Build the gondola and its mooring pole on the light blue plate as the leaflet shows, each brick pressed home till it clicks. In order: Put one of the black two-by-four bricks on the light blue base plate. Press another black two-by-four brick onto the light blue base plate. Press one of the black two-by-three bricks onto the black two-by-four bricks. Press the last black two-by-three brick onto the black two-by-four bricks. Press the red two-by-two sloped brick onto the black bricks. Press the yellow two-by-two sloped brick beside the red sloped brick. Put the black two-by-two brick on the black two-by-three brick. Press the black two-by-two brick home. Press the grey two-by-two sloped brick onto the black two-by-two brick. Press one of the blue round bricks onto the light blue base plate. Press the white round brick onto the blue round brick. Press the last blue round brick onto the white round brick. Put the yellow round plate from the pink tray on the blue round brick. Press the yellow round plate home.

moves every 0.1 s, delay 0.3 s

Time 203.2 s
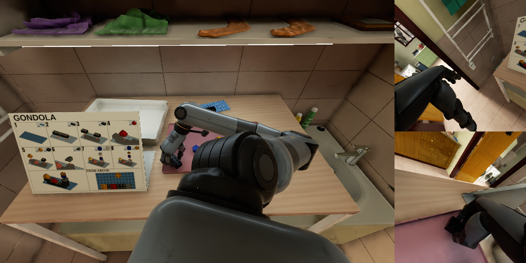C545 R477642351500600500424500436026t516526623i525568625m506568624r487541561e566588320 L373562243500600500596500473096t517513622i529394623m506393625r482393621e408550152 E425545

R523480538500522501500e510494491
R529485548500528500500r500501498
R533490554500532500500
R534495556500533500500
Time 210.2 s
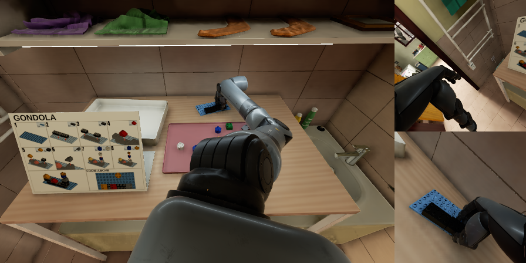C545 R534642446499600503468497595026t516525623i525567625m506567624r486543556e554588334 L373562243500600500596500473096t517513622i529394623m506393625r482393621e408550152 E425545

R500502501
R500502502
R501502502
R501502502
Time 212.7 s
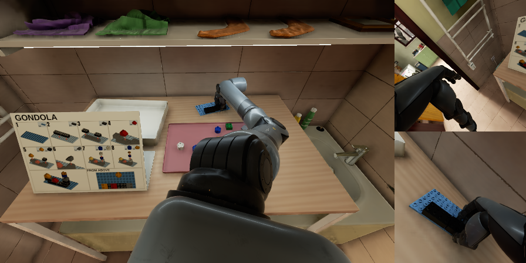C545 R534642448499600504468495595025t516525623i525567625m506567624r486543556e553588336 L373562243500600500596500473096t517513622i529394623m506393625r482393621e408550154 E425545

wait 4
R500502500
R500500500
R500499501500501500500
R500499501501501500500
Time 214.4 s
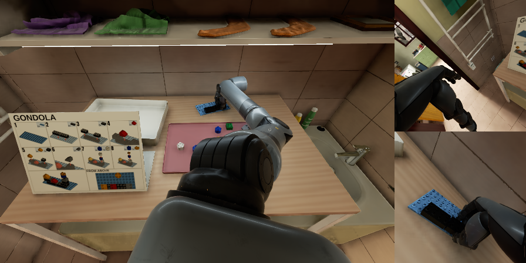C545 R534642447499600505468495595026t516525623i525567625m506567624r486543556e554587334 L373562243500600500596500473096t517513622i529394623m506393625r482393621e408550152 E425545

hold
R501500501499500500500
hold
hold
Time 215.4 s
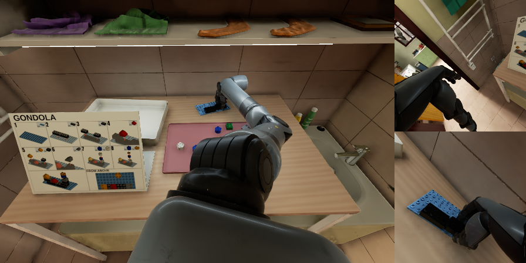C545 R535641447498600504468496595026t516525623i525567625m506567624r486543556e554586335 L373562243500600500596500473096t517513622i529394623m506393625r482393621e408550152 E425545

R499501499500500500500
R499501500
R500502501
hold
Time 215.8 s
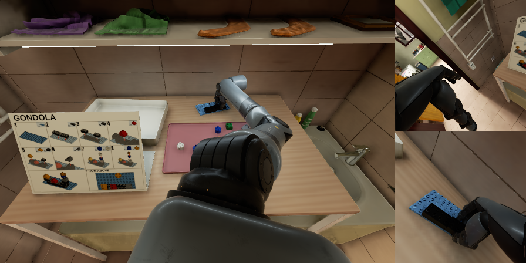C545 R534641447498600503469497595026t516525623i525567625m506567624r486543556e554587334 L373562243500600500596500473096t517513622i529394623m506393625r482393621e408550152 E425545

R500501501
R500502501
R500502501
R501501501
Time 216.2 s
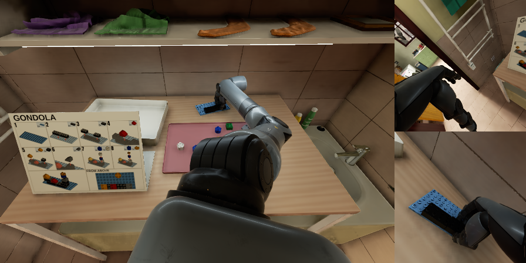C545 R534642447498600503469497595026t516525623i525567625m506567624r486543556e553587335 L373562243500600500596500473096t517513622i529394623m506393625r482393621e408550152 E425545

R501500501
R499500501
R498501500
R498501497
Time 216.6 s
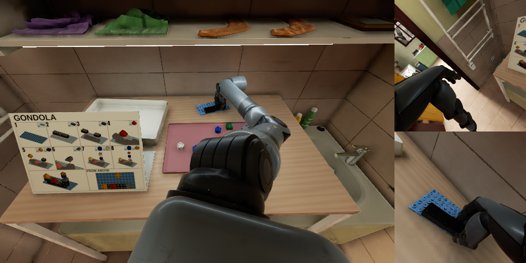C545 R534642448498600503469497595026t516525623i525567625m506567624r486543556e553587335 L373562243500600500596500473096t517513622i529394623m506393625r482393621e408550153 E425545

R500501496
R503501498
R503501500
R502501502
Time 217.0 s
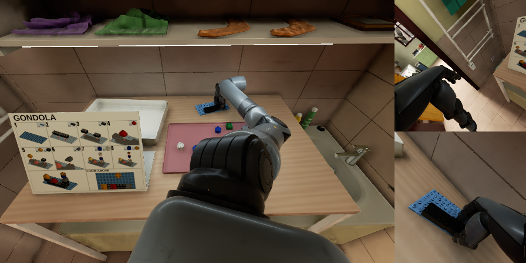C545 R533642447498600503469496595026t516525623i525567625m506567624r486543556e553587334 L373562243500600500596500473096t517513622i529394623m506393625r482393621e408550152 E425545

R501501503
R499502502
R499504501
R499507500
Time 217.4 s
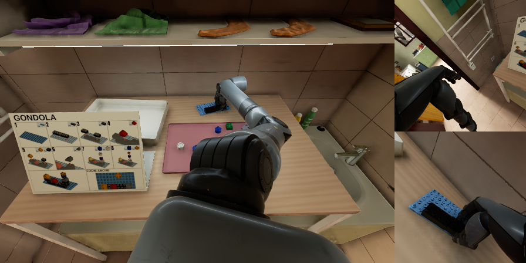C545 R534642447498600503469497595026t516525623i525567625m506567624r486543556e553587335 L373562243500600500596500473096t517513622i529394623m506393625r482393621e408550153 E425545

R500510500
R500513500
R500515500
hold
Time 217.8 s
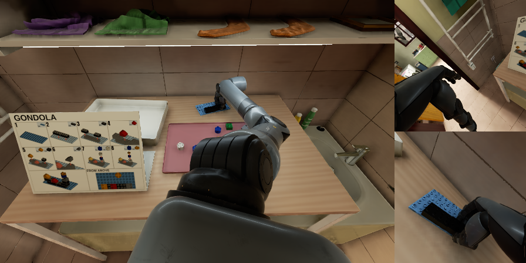C545 R534643448498600504469496595025t516525623i525567625m506567624r486543556e552587336 L373562243500600500596500473096t517513622i529394623m506393625r482393621e408550153 E425545

hold
R500509500
R500505500
R500503500
R500501500
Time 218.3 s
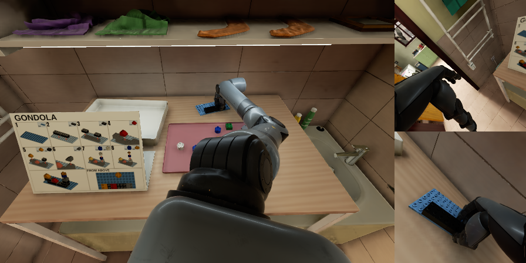C545 R534643448498600504469496595025t516525623i525567625m506567624r486543556e552588336 L373562243500600500596500473096t517513622i529394623m506393625r482393621e408550153 E425545

hold
R500501500
hold
hold
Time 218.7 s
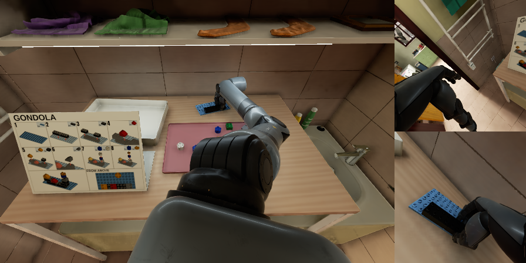C545 R534643448498600503469497595026t516525623i525567625m506567624r486543556e552587335 L373562243500600500596500473096t517513622i529394623m506393625r482393621e408550153 E425545

hold
Rt502515497i499493498m500493498
R500500500t500499500i500499500m500499500
Ri500501500m500501500
Rt500499500i500502500m500502500
R500499500t500499500i500502500m500502500
R500497500t500498500i500503500m500503500
R501491498t501492500i501509500m500508500r500499504
R502485494500499500500t501492500i501510500m500509500r500498506
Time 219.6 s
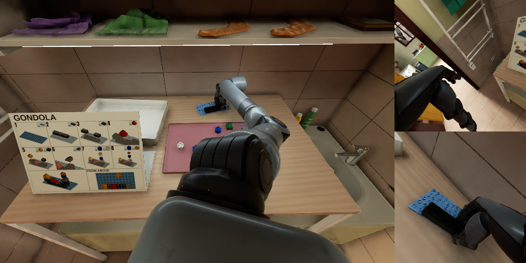C545 R534643447498600503469497595030t516522623i526569625m506569625r486543556e553587335 L373562243500600500596500473096t517513622i529394623m506393625r482393621e408550152 E425545

R505482484500497500500r500498507
R510480472500495500500r500499505
R515483458499492500500r500500504
R518487447499490500500
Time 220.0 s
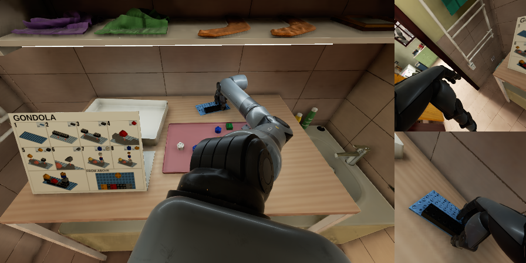C545 R535639445498600503468497595046t517515623i526578625m506578625r487541561e557586332 L373562243500600499596500473096t517513622i529394623m506393625r482393621e408550152 E425545

R520493441499489500500e529507449
R521497437499488500500r500500501e517519445
R521500437499488500500e503529445
R521501436499488500500e499525446
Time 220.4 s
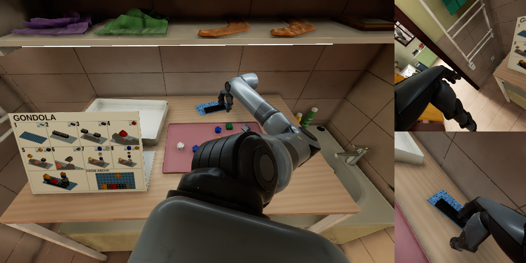C545 R541632426499600503457497590049t517514623i527580625m506579625r487540566e571587313 L373562243500600499596500473096t517513622i529394623m506393625r482393621e408550152 E425545

R521502436498488500500e496520448
R521501436498488499500e490520451
R520503438498488499500e490512453
R518505443498489500500e495501456
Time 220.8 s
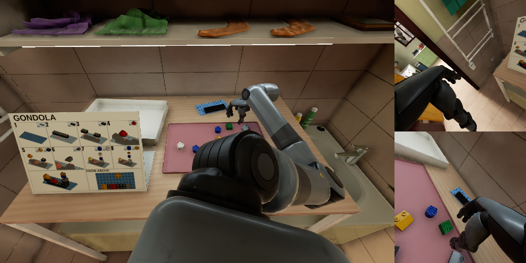C545 R550632399499600502442497581049t517514623i527580625m506579625r487540567e571597289 L373562243500600499596500473096t517513622i529394623m506393625r482393621e408550152 E425545

R516507453499491500500
R511509466499493500500
R507509479
R503509490499498500500
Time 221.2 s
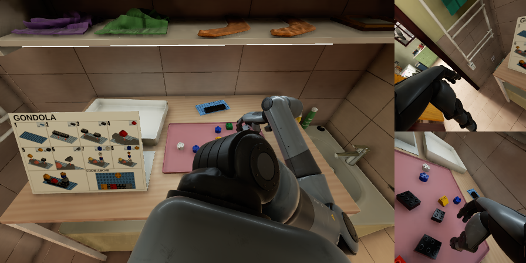C545 R558633374500600501430499571049t517514623i527580625m506579625r487540567e568600270 L373562243500600500596500473096t517513622i529394623m506393625r482393621e408550153 E425545

R501506497
R500503500
R500501500
hold
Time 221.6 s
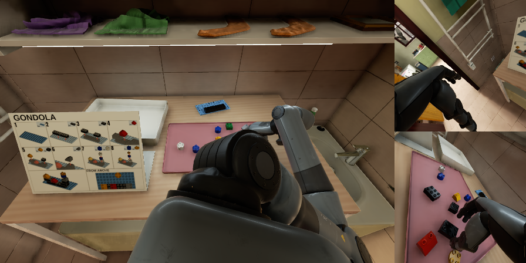C545 R560636366500600501426500567049t517514623i527580625m506579625r487540567e567599265 L373562243500600500596500473096t517513622i529394623m506393625r482393621e408550152 E425545

hold
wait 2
R500505499t500505501i500495500m500495500
R500511498e502496497
R499514498t500505500i499494499m500495500e506491496
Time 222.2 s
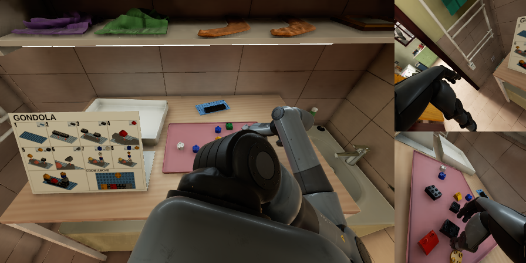C545 R560637366500600500426500567049t517514623i527580625m506579625r487540567e567599265 L373562243500600500596500473096t517513622i529394623m506393625r482393621e408550152 E425545

R500513498t500505500i499493500m500495500e507490496
R500510499t500504500m500495500e504494498
R500506499t500504500i500495500m500495500
R500503500t500504500i499493500m500495500
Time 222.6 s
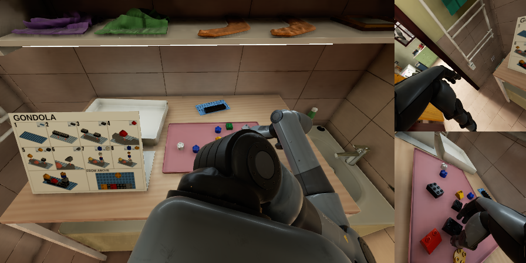C545 R560640366500600500426500567040t517518624i526575625m506574625r487540567e568598264 L373562243500600500596500473096t517513622i529394623m506393625r482393621e408550152 E425545

Rt500505500i499493500m500495500
Rt500505499i500497499m500498499
Rt501516496i500493497m500494497r500500498
Rt503527492i499488496m500489496r500500497
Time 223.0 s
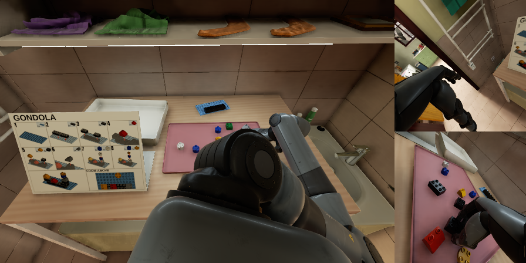C545 R560643365500600500426500567029t517522624i525567625m506568625r487540567e569596264 L373562243500600500596500473096t517513622i529394623m506393625r482393621e408550152 E425545

Rt503529490i499486495m500488495
R499499500t503529490i499485495m500486495r500500497
R499496501r500500497
R496491507500501500500i499484496r500500497e498506507
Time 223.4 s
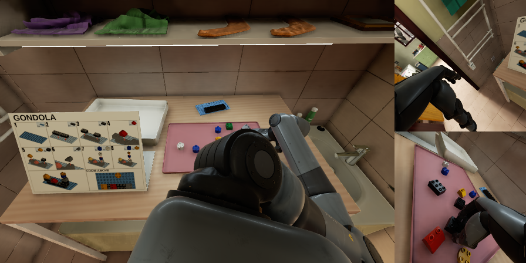C545 R560644365500600500426500567026t516525623i525567625m506567624r487540564e568596264 L373562243500600500596500473096t517513622i529394623m506393625r482393621e408550152 E425545

R492485514500502500500r500500497e495512514
R483480527500505500500e498510524
R476478539500508500500t504528491i499484495r500501497e503506534
R470480549500509500500e503505544
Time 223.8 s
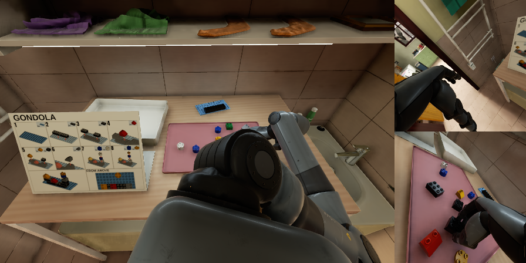C545 R558640368500600500427500568026t516525623i525567625m506567624r487541560e568598267 L373562243500600500596500473096t517513622i529394623m506393625r482393621e408550153 E425545

R467484555500510500500e498506551
R466490558500511500500r500501499
R465495558500512500500
R464498558501511500500
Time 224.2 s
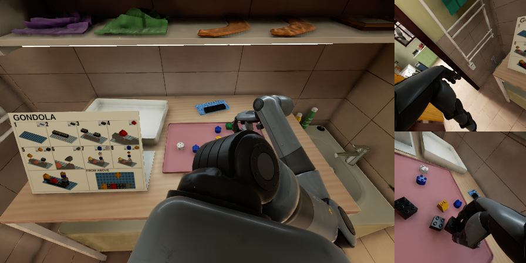C545 R548632385500600500435500576026t516525623i525567625m506567624r487541558e569600279 L373562243500600500596500473096t517513622i529394623m506393625r482393621e408550153 E425545

R464499557501511500500
R465500557501511500500
R466502556501511499500
R469504552501510499500
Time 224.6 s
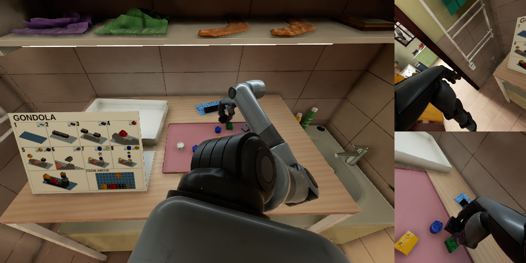C545 R532630413499600499450501587026t516525623i525567625m506567624r487542557e561602309 L373562243499600500596500473096t517513622i529394623m506393625r482393621e408550152 E425545

R473506545501509500500
R480509532501507500500
R488511519501504500500
R494511509
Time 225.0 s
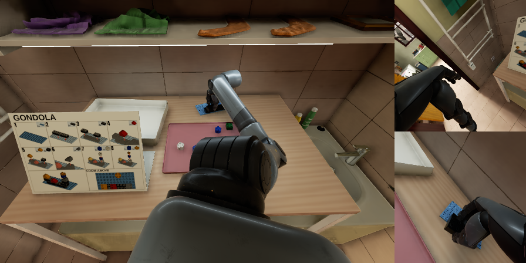C545 R519631435500600499463501593026t516525623i525567625m506567624r487542557e548599328 L373562243500600500596500473096t517513622i529394623m506393625r482393621e408550152 E425545

R498509503
R500506500
hold
hold
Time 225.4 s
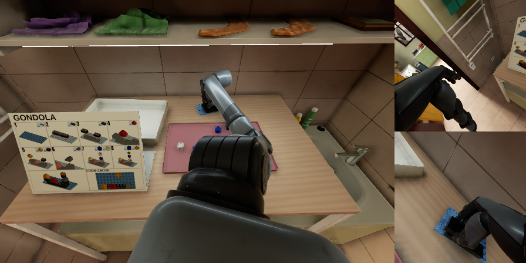C545 R515635441500600500467500594026t516525623i525567625m506567624r487542557e543599333 L373562243500600500596500473096t517513622i529394623m506393625r482393621e408550152 E425545

hold
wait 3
R500501499502502500500
R500502498503503500500
hold
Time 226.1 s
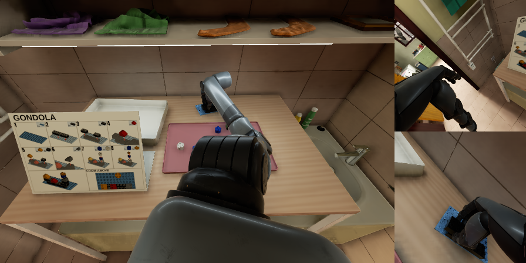C545 R515636441500600500467500594026t516525623i525567625m506567624r487542557e543599332 L373562243500600500596500473096t517513622i529394623m506393625r482393621e408550152 E425545

R500501500
R501502501
R501502501
R501503501
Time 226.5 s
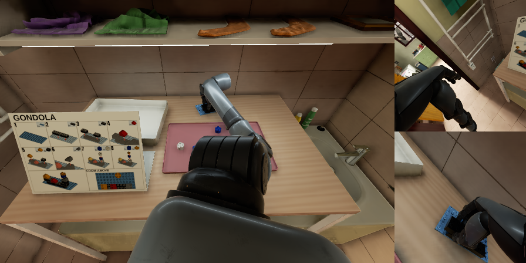C545 R515637441500600503469497595026t516525623i525567625m506567624r487542557e544601330 L373562243500600500596500473096t517513622i529394623m506393625r482393621e408550152 E425545

R500503502
R500504501
R500506501
R500508500
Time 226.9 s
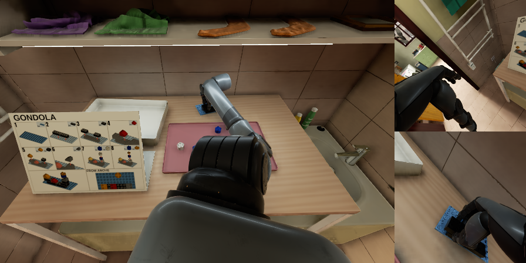C545 R515637441500600503469497595026t516525624i525566625m506567624r487542557e543601331 L373562243500600500596500473096t517513622i529394623m506393625r482393621e408550153 E425545

R500509500
R501511500
R501511500
hold
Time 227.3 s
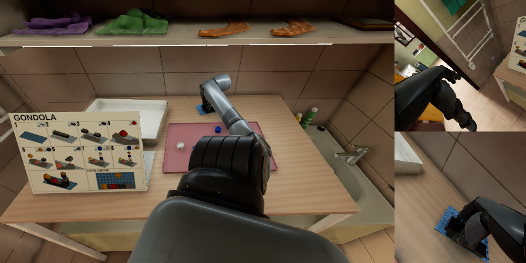C545 R515638442500600503469497595026t516525623i525567625m506567624r487542557e543601331 L373562243500600500596500473096t517513622i529394623m506393625r482393621e408550153 E425545

hold
R501508500
R501505500
R501504500
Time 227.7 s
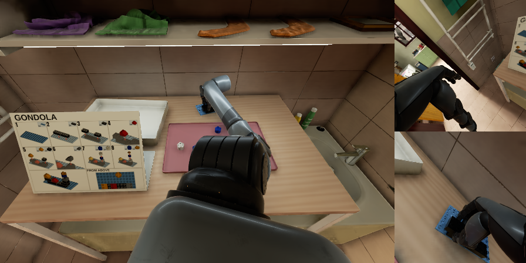C545 R515639442500600504469497595025t516525623i525566625m506567624r487542557e543601332 L373562243500600500596500473096t517513622i529394623m506393625r482393621e408550153 E425545

R501502500t505528491r500501499
hold
hold
R500502500
